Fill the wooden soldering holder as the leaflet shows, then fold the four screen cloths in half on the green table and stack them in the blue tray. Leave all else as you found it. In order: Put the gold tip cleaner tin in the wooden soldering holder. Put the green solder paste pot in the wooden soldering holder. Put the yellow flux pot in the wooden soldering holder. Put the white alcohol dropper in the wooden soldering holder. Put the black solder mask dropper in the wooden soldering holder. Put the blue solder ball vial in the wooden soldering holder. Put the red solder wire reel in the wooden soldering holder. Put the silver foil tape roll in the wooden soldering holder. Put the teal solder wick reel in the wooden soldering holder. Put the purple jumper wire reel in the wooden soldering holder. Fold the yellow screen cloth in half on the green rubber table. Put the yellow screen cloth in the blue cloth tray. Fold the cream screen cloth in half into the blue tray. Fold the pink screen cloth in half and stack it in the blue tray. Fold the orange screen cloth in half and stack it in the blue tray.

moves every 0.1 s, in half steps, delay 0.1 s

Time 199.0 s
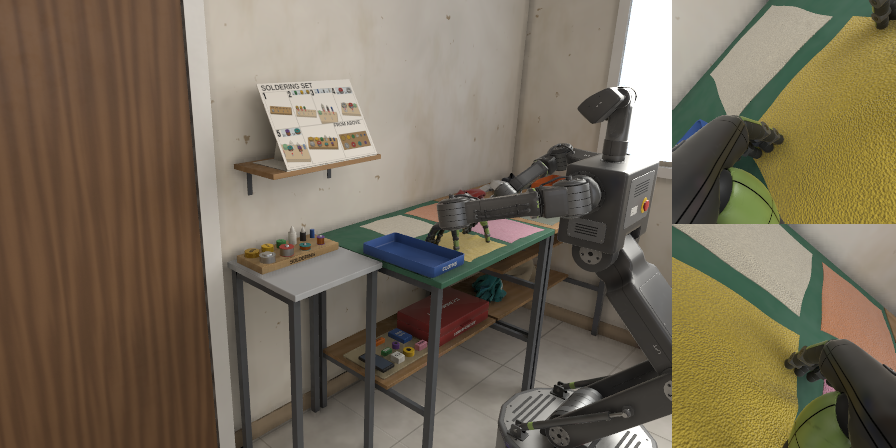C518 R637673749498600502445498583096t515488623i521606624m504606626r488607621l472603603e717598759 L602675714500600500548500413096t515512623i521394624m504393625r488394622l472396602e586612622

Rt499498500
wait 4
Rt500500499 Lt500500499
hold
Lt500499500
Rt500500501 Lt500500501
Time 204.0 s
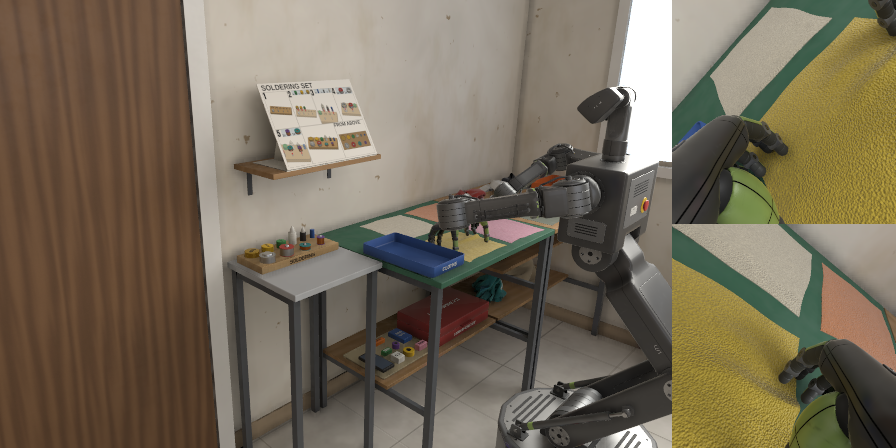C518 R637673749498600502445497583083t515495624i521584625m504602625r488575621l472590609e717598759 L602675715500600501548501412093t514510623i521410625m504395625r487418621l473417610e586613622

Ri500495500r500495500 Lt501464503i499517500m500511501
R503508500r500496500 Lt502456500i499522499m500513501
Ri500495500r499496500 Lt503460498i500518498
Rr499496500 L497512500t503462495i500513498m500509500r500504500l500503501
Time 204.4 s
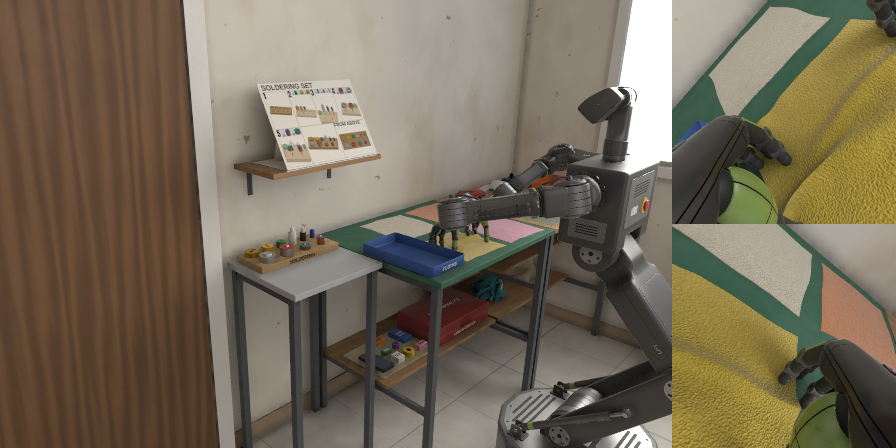C518 R637672749498600502445497583082t515496624i521583625m504603625r488570621l472590609e717598759 L603674714500600500548500412060t513492626i520430625m504405626r487409621l473409609e586612622

Rt500512502m500497501r500518500 L496510502t504466493i500508498m500510499r500507500l500505501
Rt501527501i500488499m500493501l500499500 L494508503t504469492i500507498m500510499r500508500l500507500
R503510500t502542497i500481497m500489500 Lt504473489i500517496m500520498r500517500l500515499
Rt503542496i500483497m500488500r500504500l500498501 Lt502485493i500516496m500518498r500517500l499516499
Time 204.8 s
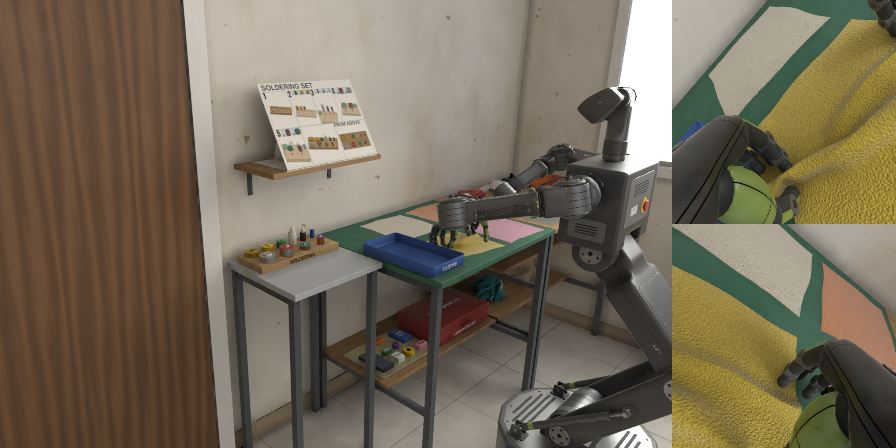C518 R637672748499600501445499583060t514507625i521568624m504597625r488587621l472589609e717598759 L602675714500600500548501412009t517456618i521442623m504421625r487425622l473425610e586612622

R503510503t503540494i500488498m501487500r500497500l500497501 L501506496i499514496m500517497r500515500l499512499
R502508507t504537490i500488497m501485499r500490500l500498501 L503508497t501487494i499516495m500510498r500510500l500509500
R503504503t503525490i500485497m500482498r500484500 L501508499t501486493i499518494m500507499r500507500l500507500
R506504497i499486497m500482498r500485500l500501500 L501508496t502484493i499518494m500505500r500506500l500506500
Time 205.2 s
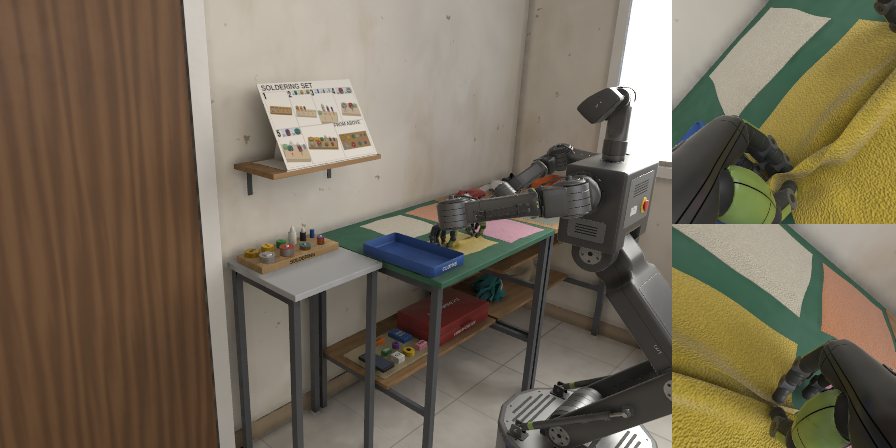C518 R637673749498600502445498583012t517544618i521557622m505585624r488577622l472587610e717598759 L602675715500600501548501412002t517457619i521444624m504435622r487438622l472436609e586613622

R504506496t501511495i499486496m500485498r500489500l500501500 Lt502482491i498518493m500504500r500505500l500505500
Rt502512495i499484495m500490499r500492500 Lt502480491i499520493m500504500r500504500l500504500
R503506497t502514494i499483494m500493500r500493500 Li501521492m500504500r500504500l500503500
Rt502516493i499482494m500494500r500494500 L496510493497498500500t505478490i503522492m500504500r500504500l501503500
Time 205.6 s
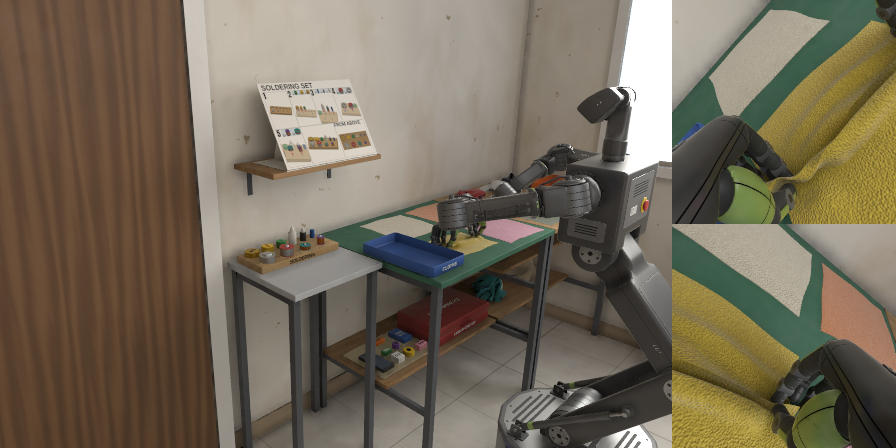C518 R637673749498600502445497583004t516544619i520556624m504569623r488564622l472588610e717598759 L603674715500600501548501412001t515459621i517445625m504440622r487443622l472442609e586613622

R506508497t503518492i500481493m500495499r500495500 Lt504476488i502523491m500504499r500504500l501503500
R507510498i500480492m500495499r500496500 Lt503475487m500503499r500503500l500504500
R507510498t504520490i501479491m500496499r500497500 Lt503473487i498524490m500503500r500503500l500504500
Rt504521490i501479492m500496500r500497500 L504510496
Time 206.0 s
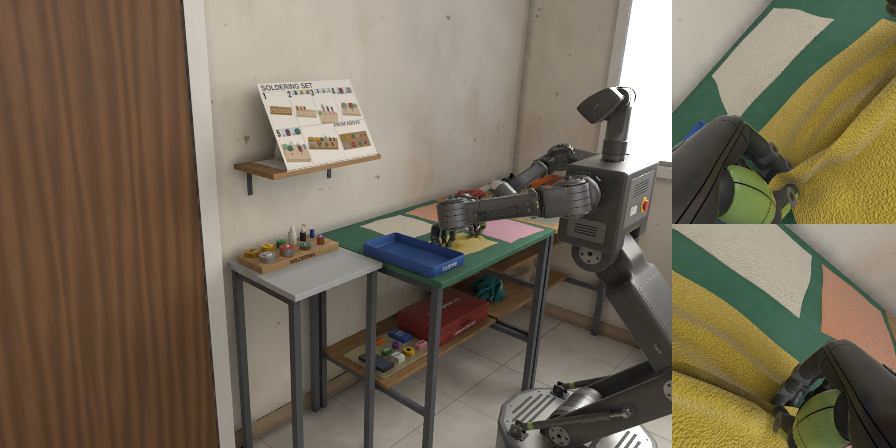C518 R637672750498600502445497583001t517543620i522554625m504564623r488558622l472588610e717598759 L602674714499600501548502412000t516459622i520447626m504445622r487448622l472446609e586613622

Lt504471486i498525489m500503500r500503500l500502500
R501508496t503522489i497478491m500497499r500498500 Lt504470485i498526488m500504499r500503500l500503500
Ri499477490m500496499r500497500 L506510497t504469484r500503500
Rt504523488i498477490m500496499
